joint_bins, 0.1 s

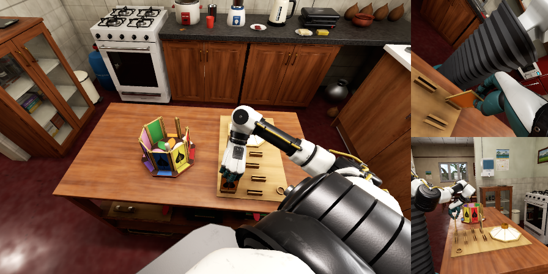R joints -6 52 117 96 -108 -111, 259 -305 940, 8 20 -98, -76 64 7, 1, tips 15 37 124, 24 53 125, 6 53 125, -10 40 64, -21 39 58. Torso joints 444. Base. Head -35 50. Camera 53 -50 1542, 52 -37 -77, -58 -82 0

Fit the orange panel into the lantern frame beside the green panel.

128 134 131 134 131 131 0 128 128 128 128 128 128 128 128 128 128 128 127 128 128 127 128 128 128 128 128 128
